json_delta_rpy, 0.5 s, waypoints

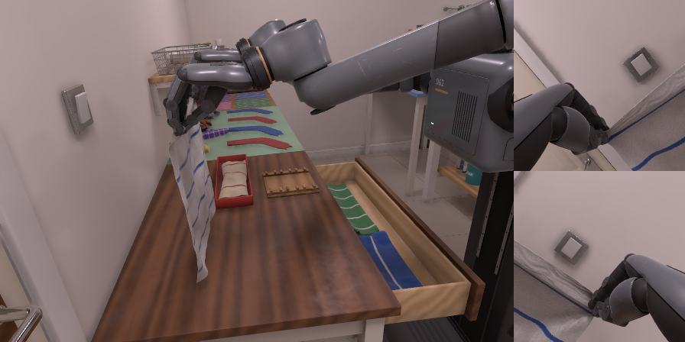R 748 -18 1185, 57 2 -82, 82 2 57, 0, tips 13 42 123, 23 45 123, 6 52 127, -13 47 121. L 739 248 1183, 56 2 -83, -83 -2 -56, 0, tips 16 -43 123, 24 -51 125, 6 -49 124, -13 -48 121. Base. Camera 632 783 1325, -1 -91 -41, -100 5 -8

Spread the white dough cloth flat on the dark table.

{"right": {"position": {"x": 0.4, "y": -1.0, "z": -5.2}, "rotation": {"roll": -0.5, "pitch": -0.5, "yaw": -0.5}, "thumb": {"thumb_x": 7.5, "thumb_y": 29.0, "thumb_z": -14.2}, "index": {"index_x": -1.0, "index_y": -13.1, "index_z": -6.2}, "middle": {"middle_x": 0.0, "middle_y": -13.7, "middle_z": -7.2}, "ring": {"ring_x": -0.4, "ring_y": -0.1, "ring_z": 0.0}}, "left": {"position": {"x": -0.2, "y": 0.1, "z": -6.3}, "rotation": {"roll": -0.1, "pitch": 0.0, "yaw": 0.0}, "thumb": {"thumb_x": 5.2, "thumb_y": -27.8, "thumb_z": -13.9}, "index": {"index_x": -1.9, "index_y": 18.9, "index_z": -8.7}, "middle": {"middle_x": 0.0, "middle_y": 7.9, "middle_z": -4.6}, "ring": {"ring_x": -0.4, "ring_y": 0.1, "ring_z": 0.0}}}
